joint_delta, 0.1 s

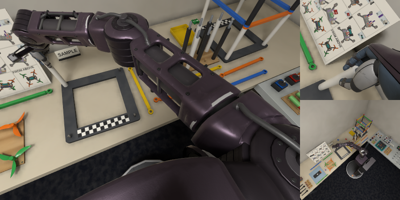R joints 87 -9 -94 48 71 -52 34, 617 177 917, 1 1 -100, 86 51 1, 16, tips 13 23 105, 20 51 106, 5 52 105, -9 36 47, -17 33 45. Torso joints 620. Base. Head -23 60. Camera 112 -26 1324, 45 -19 -87, -39 -92 0

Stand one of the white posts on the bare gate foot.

R501501501502500498501519t500490499i500513499m500511499r500498502l500500502 B500500500
